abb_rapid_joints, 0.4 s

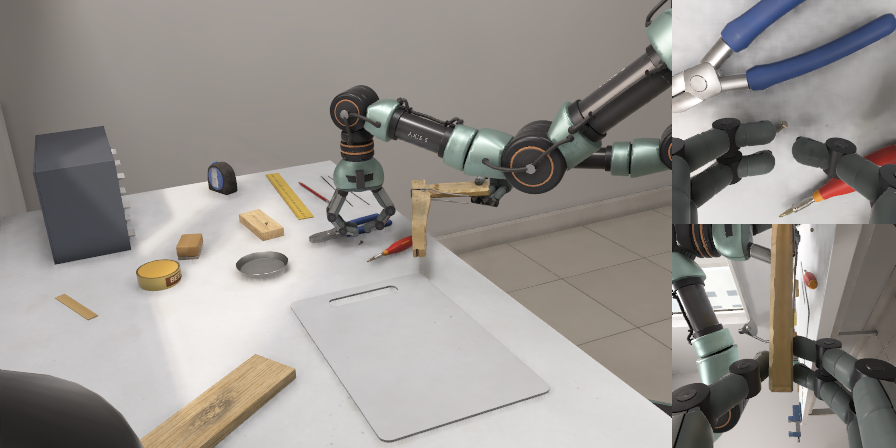R joints -5 -3 92 88 -78 88, 439 8 818, 21 98 1, -1 1 -100, 9, tips 0 -14 145, 12 12 146, -12 11 146. L joints 40 -3 66 -3 -107 29, 613 210 783, 0 0 -100, -89 -46 0, 10, tips 0 14 129, 12 -14 131, -12 -13 131. Torso joints 633. Camera 149 1296 1302, 39 -83 -39, -91 -41 -6
T_ROB_R: MoveAbsJ [-4.7,-2.9,92.1,88.3,-77.9,87.6], vmax, fine, tool0;
T_ROB_R: g_MoveTo 8.9;
T_ROB_R: Set_thumb [0.0,-14.2,144.7];
T_ROB_R: Set_index [11.5,12.1,146.1];
T_ROB_R: Set_middle [-11.5,11.4,146.1];
T_ROB_L: MoveAbsJ [40.3,-3.5,66.2,-3.0,-106.6,28.7], vmax, fine, tool0;
T_ROB_L: g_MoveTo 10.5;
T_ROB_L: Set_thumb [0.0,14.1,129.5];
T_ROB_L: Set_index [11.5,-13.6,130.8];
T_ROB_L: Set_middle [-11.5,-13.3,130.6];
Set_torso [633.2];

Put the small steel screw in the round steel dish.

T_ROB_R: MoveAbsJ [-4.7,-2.8,91.9,88.5,-77.9,87.4], vmax, fine, tool0;
T_ROB_R: g_MoveTo 0.0;
T_ROB_R: Set_thumb [0.0,10.5,130.8];
T_ROB_R: Set_index [11.5,-6.2,138.1];
T_ROB_R: Set_middle [-11.5,-5.8,138.9];
T_ROB_L: MoveAbsJ [40.1,-3.5,65.9,-2.7,-105.8,25.1], vmax, fine, tool0;
T_ROB_L: g_MoveTo 10.2;
T_ROB_L: Set_thumb [0.0,13.9,129.4];
T_ROB_L: Set_index [11.5,-13.3,130.9];
T_ROB_L: Set_middle [-11.5,-13.1,130.4];
